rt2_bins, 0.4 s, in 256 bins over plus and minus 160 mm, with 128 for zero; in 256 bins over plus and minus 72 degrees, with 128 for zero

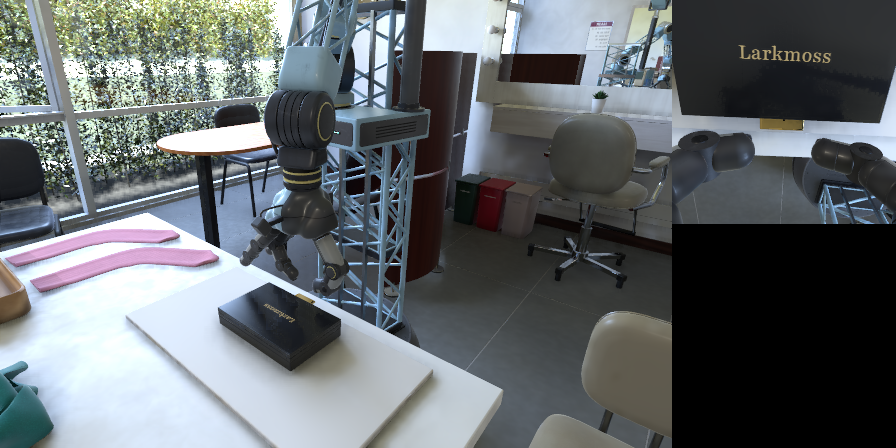R 503 442 72, -1 -1 -100, 11 -99 1, 41, tips 0 -34 158, 30 125 157, 0 31 160, -30 125 157. Base. Camera 887 933 438, -63 -68 -38, -74 68 1

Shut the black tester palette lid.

0 136 129 191 128 128 128 186 128 128 128 128 128 128 128 128 128 128 128 128 128 128 128
